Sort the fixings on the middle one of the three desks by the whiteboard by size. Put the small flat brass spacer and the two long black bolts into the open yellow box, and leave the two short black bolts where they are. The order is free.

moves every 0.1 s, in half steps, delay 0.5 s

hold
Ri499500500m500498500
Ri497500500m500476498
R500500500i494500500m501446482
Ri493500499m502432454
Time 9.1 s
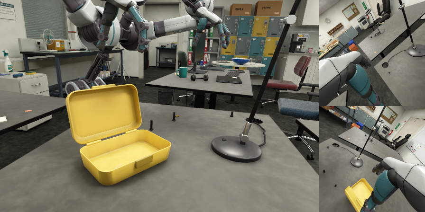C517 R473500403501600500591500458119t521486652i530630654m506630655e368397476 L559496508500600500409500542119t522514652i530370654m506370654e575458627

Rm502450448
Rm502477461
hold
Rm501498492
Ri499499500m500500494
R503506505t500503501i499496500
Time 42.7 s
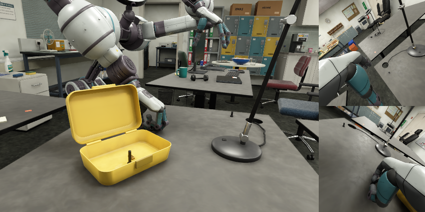C517 R495578433500600500591500458000t524543633i527572634m509554584e396437436 L559496508500600500409500542119t522514652i530370654m506370654e575459627

R500480500m500500502
R500488500
hold
Rt501503499i501497499m500500501
hold
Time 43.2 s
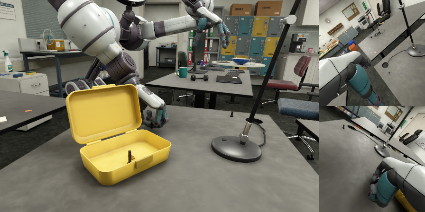C517 R495574433500600500591500458000t524543633i527571635m509555582e396432438 L559496508500600500409500542119t522514652i530370654m506370654e575459627

R500496500
R500484500500496500500
R503464497500492500500
R511438487500484500500
R520418472500474500500
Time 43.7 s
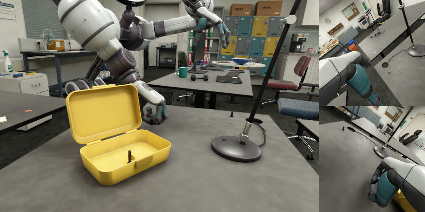C517 R495572433500600500591500458000t524543633i527571636m509555584e396431439 L559496508500600500409500542119t522514652i530370654m506370654e575459627

R532416455500468502500
R541424440500464502500i500497498m500500499
R535442433500462500500t500504499i500496498
R519460429502462500500m500500498e527498499
R494478429502462500500m500500498e506520484
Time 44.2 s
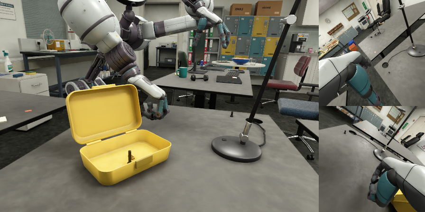C517 R496562430500600500594500467000t524543633i528571636m509555584e400418446 L559496508500600500409500542119t522514652i530370654m506370654e575459627

R472494431500462500500e490534476
R454508433500464500500t501504498
R444520434500464500500
R434530434500464500500
R424536435500462502500
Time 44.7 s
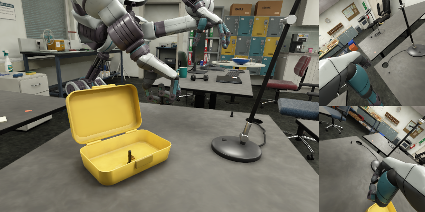C517 R503546414500600500600500501000t524543634i527571636m509555583e411411450 L559496508500600500409500542119t522514652i530370654m506370654e575459627

R420540436500462502500
R422542437500464500500
R425544441500464500500
R433542449500468502500
R456536466500478502500
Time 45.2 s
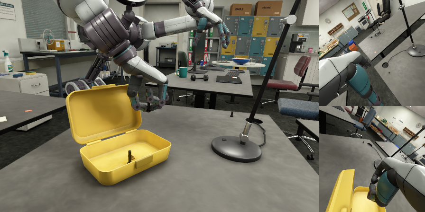C517 R489550396500600499593500536000t524543634i527571636m509555582e404425441 L559496508500600500409501542119t522514652i530370654m506370654e575459627

R479526483499486502500
R494512493
hold
hold
R500500500
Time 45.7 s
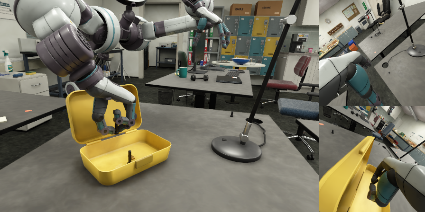C517 R469561380501600500577499564000t524543634i527571636m509555582e400443433 L559496508500600500409501542119t522514652i530370654m506370654e575459627

R500504500
R500514500
R500524502
R500538500502500500500
R502546500
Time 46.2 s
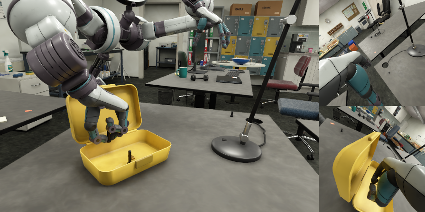C517 R467564379500600500574500567000t524543634i527571636m509555582e401444433 L559496508500600500409500542119t522514652i530370654m506370654e575459627

R500544500
R502534500
R500522500
R500514502
R500506502
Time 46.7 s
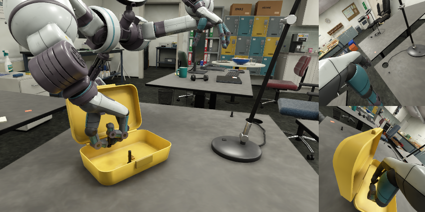C517 R467570379500600500574500567000t524543634i527571636m509555582e402450431 L559496508500600500409500542119t522514652i530370654m506370654e575459627

hold
hold
R500502498
hold
R500502500
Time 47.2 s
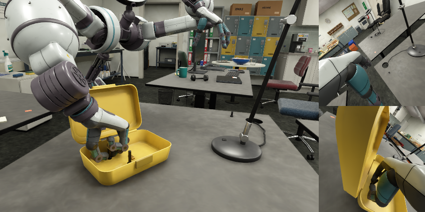C517 R467577379500600500574500567000t524543634i527571635m509555582e403453430 L559496508500600500409501542119t522514652i530370654m506370654e575459627

hold
hold
R500500500t500503499i501497499
R500498500t500501500i500499500
Rt500499500i500501500
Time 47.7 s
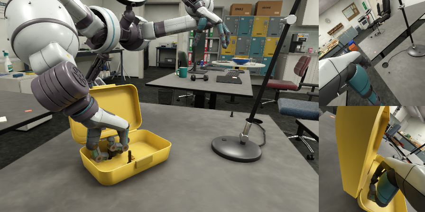C517 R467577379500600500574500567000t524543634i527571635m509555582e403453430 L559496508500600500409500542119t522514652i530370654m506370654e575459627

R500498500
Rt500498500i500502500
Rt500497500i499504500m500500503
Rt500494500i499507500m500499507
Ri499507500m500500507
Rt500497500m500500507
Rt500501500i500500499m500500505
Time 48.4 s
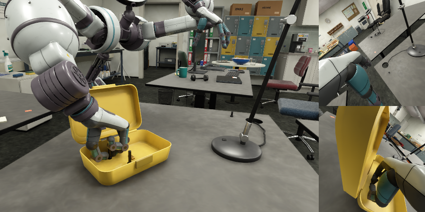C517 R467576379500600500574500567001t524542634i527572635m509555582e403453430 L559496508500600500409500542119t522514652i530370654m506370654e575459627

R500490500t500498500i500502500
R498476500t500495500i500505500
R498448500i499505500m500500501
R499418502
R497400511
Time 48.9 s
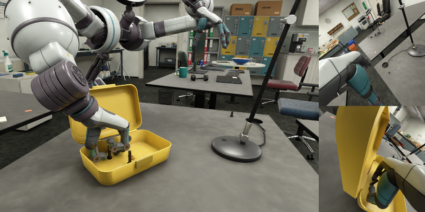C517 R467576379500600500574500567010t524537634i526579635m509554590e403453430 L559496508500600500409500542119t522514652i530370654m506370654e575459627

R492394525500500500500
R488398534e481414540
R487404536e484418541
R489422532
R493450522
